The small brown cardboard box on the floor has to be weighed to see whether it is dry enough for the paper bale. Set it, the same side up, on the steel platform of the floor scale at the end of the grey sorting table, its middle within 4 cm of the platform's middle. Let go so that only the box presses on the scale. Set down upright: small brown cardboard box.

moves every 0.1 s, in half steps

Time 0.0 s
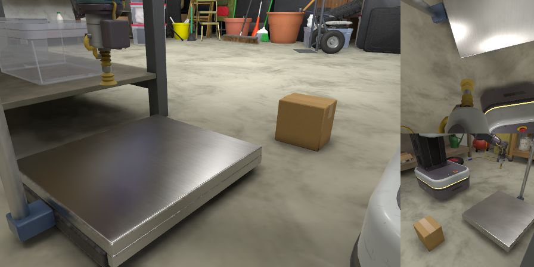C523 R467524363500600500564500577040e488465356

hold
R508500509
R522500524
R542502547
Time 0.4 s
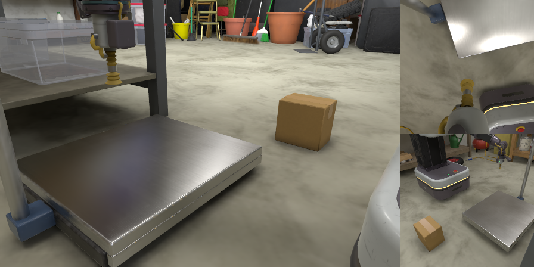C523 R469524365500600500564500577040e490465357

R560502568
R573504581
R582504587
R583506589
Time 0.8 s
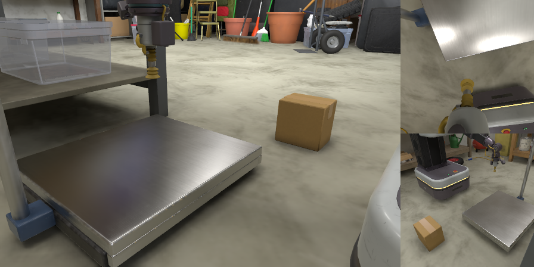C523 R483525381500600500564500577040e502466369

R585504593
R583504592
R583504592
R583504592
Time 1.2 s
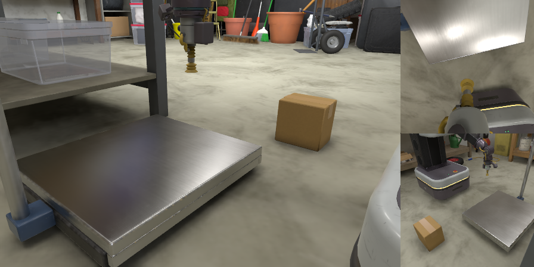C523 R497526396500600500564500577040e515466384

R583504592
R583504592
R584504591
R584504591
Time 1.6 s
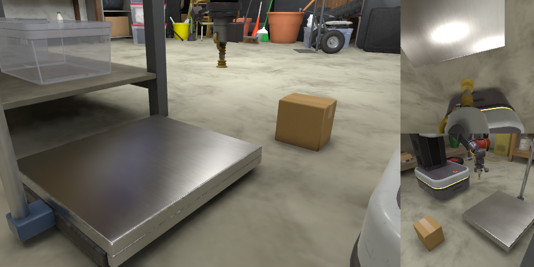C523 R512526414500600500564501577040e529467399

R582504590
R583506592
R583504592
R583504592
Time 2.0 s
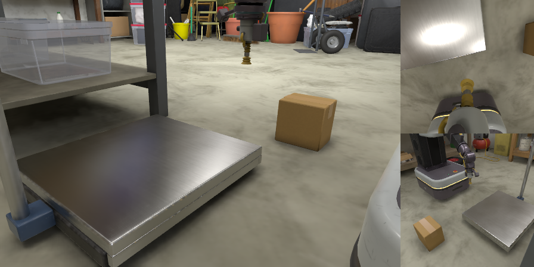C523 R528527431500600500564501577040e542468414

R583504592
R584504591
R582504590
R583504592
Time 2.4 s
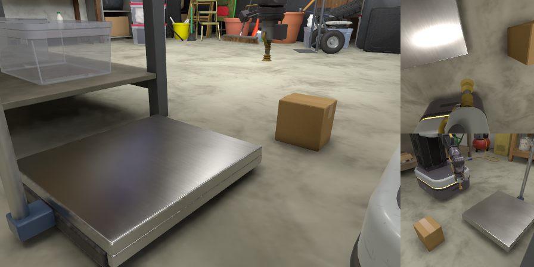C523 R546528451500600500564500577040e555469429

R583504592
R583504592
R582504590
R583506592
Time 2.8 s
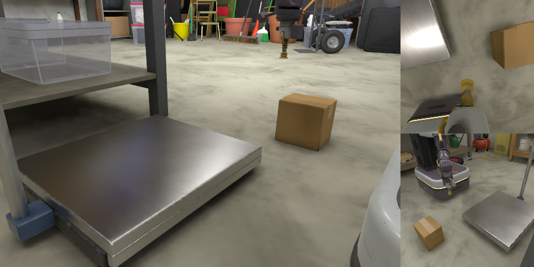C523 R561529468500600500564500577040e568470445

R584508591
R582512590
R582514590
R582520590
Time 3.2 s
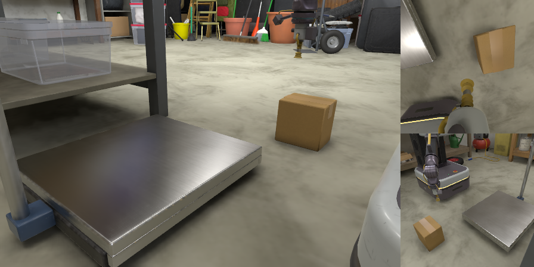C523 R577531486500600500564500577040e581472462

R582524590
R575532583
R566540574
R550544556
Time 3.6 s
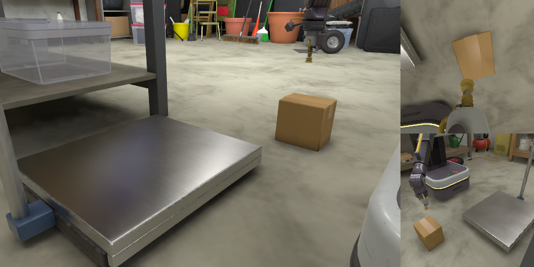C523 R591538501500600500564500577040e593478477

R533542536
R516530518
hold
R503504501
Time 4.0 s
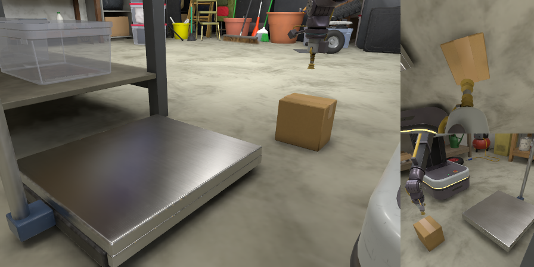C523 R594543505500600500564500577040e597484482

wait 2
R500502500
R500512500e500512500
R500528500e500528500
R500544500e500544500
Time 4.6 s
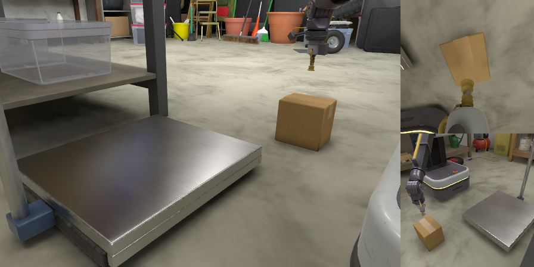C523 R594545504500600500564500577040e597486482

R500556500e498556501
R500558500e500558500
R500556500e500556500
R500546500e500546500
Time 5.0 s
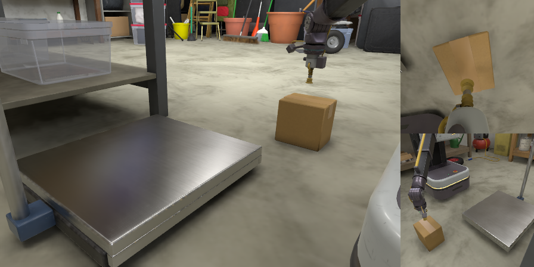C523 R594555504500600500564500577040e597497482

R500534500e497536499
hold
hold
hold
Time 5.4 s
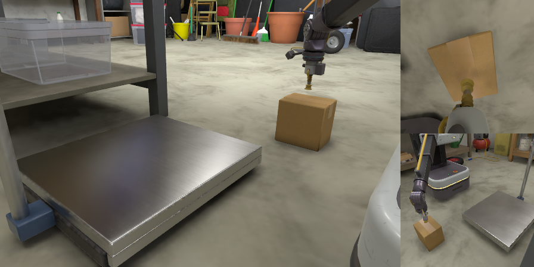C523 R594560505500600500564500577040e597501482

hold
hold
R500504500500500500460
R503514498
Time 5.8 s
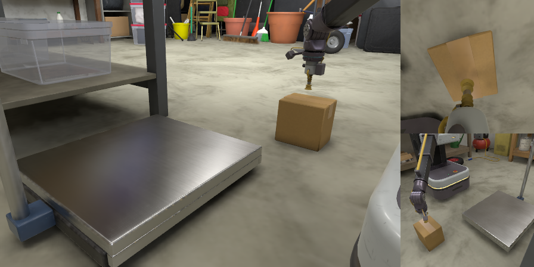C523 R594560504500600500564500577040e597501482

R506526494
R508536495
R505538497
R502532499
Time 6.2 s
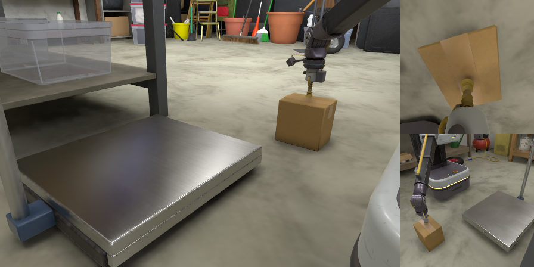C523 R595567504500600500564500577000e598506482

R499524498
R500518500
R500514500
hold
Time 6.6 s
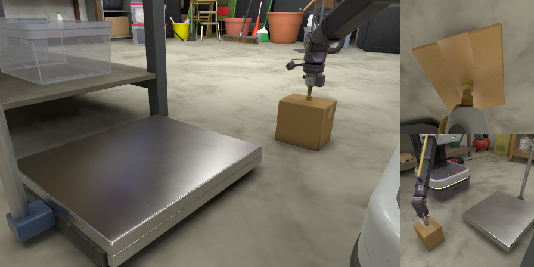C523 R595570503500600500564500577000e598510481

hold
R500498500
R500490500
R500478500
R498460501
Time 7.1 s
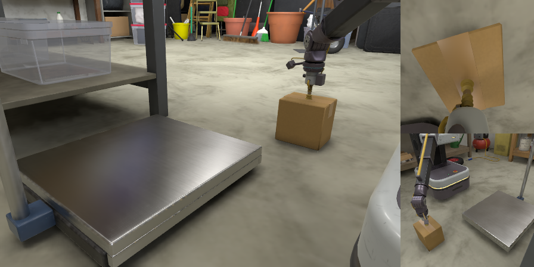C523 R595568504500600500564500577000e598509481

R497438499
R492418495
R475402487
R459400481
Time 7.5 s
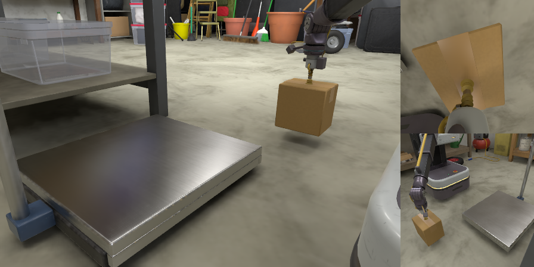C523 R594555503500600500564500577000e596497480

R451416475
R449438473
R455458479
R466472484
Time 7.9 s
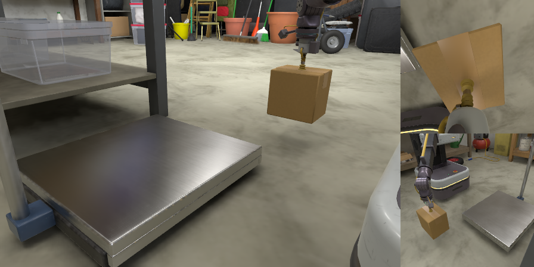C523 R584542498500600500564500577000e588485475

R482484490
R492492495
hold
hold
R486492493
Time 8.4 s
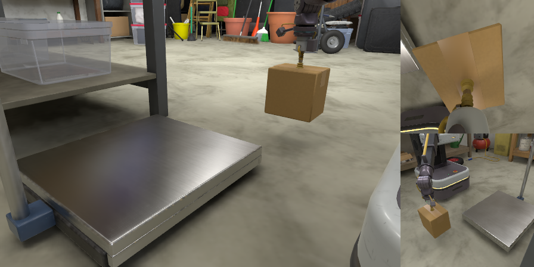C523 R582541497500600500564500577000e586483474

R468488483
R440480470
R419478459
R401480449
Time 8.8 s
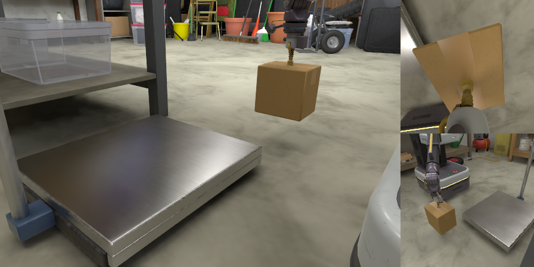C523 R572538492500600500564500577000e578481469

R391484444
R385488443
R385492443
R387496442
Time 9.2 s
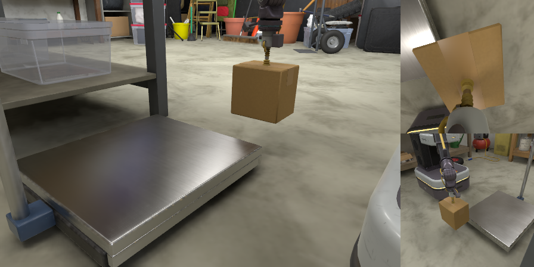C523 R548536480500600500564500577000e560479459

R387498442
R385498443
R385498443
R384498441
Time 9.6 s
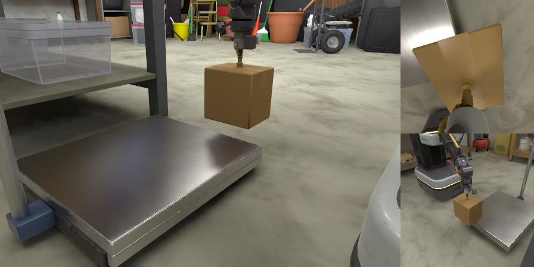C523 R529536470500600500564500577000e541479450

R387498442
R385498443
R387498442
R384500441
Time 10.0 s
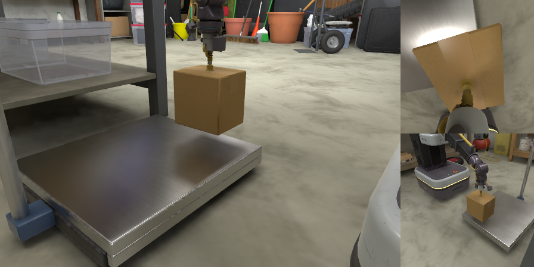C523 R505536457500600500564500577000e522479440

R387500442
R385500443
R387498442
R384502441
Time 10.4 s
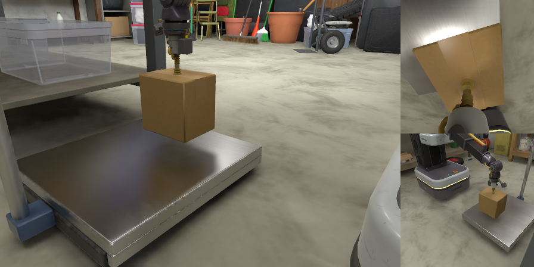C523 R483537446500600500564500577000e502480431

R387506442
R396518448
R409528454
R436542467
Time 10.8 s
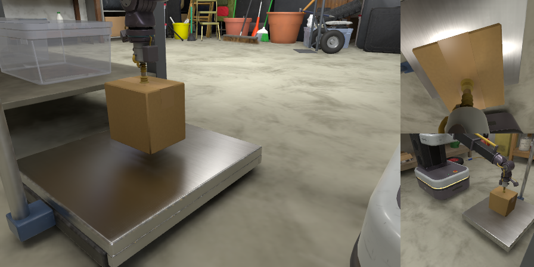C523 R464541436500600500564500577000e484483423

R462548482
R486540493
R494526499
R500516500
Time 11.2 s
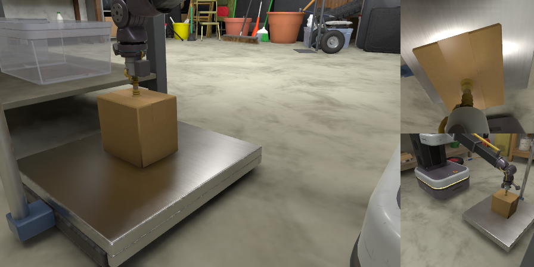C523 R461548435500600500564500577000e479490421

R501514502
R503508501
hold
hold
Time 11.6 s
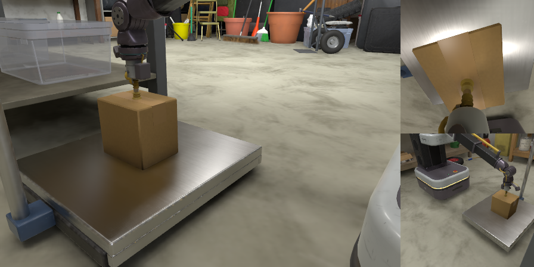C523 R461550435500600500564500577000e479492421

R500502500500500500530
R500496500
R500490500
R500478500
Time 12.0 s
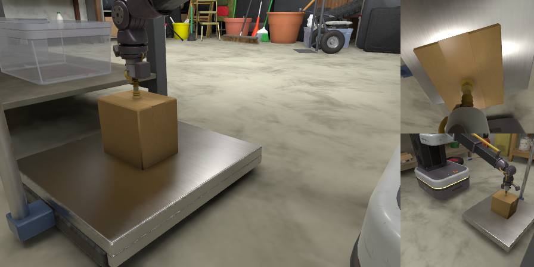C523 R461549435500600500564500577040e480491421

R500460500
R500438500
R500414500
R500398500
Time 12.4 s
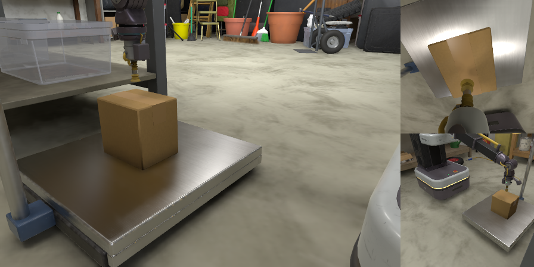C523 R461536435500600500564500577040e480482421

R500396500
R500406500
R500426500
R500448500
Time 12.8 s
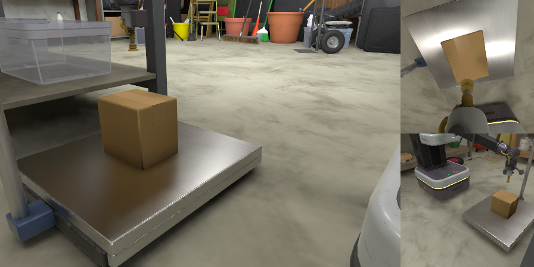C523 R461520435500600500564500577040e480466420

R500472500
hold
hold
hold
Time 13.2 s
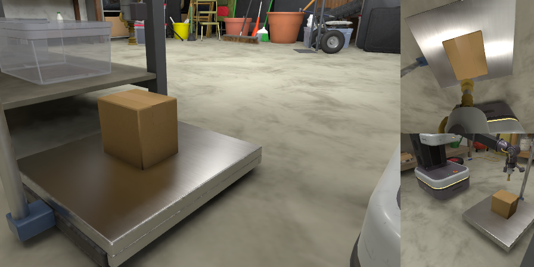C523 R461517435500600500564500577040e480463420

hold
hold
hold
hold
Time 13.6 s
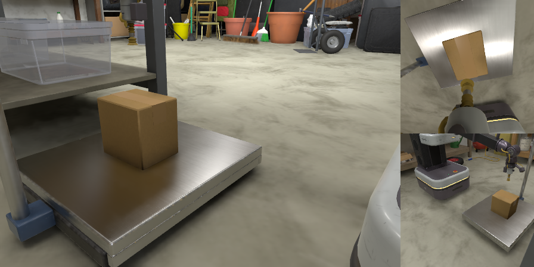C523 R461517435500600500564500577040e480463420

hold
hold
hold
hold
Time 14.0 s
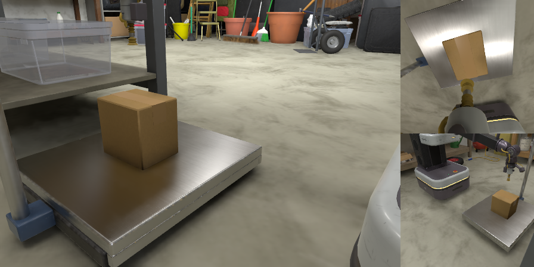C523 R461517435500600500564500577040e480463420

done
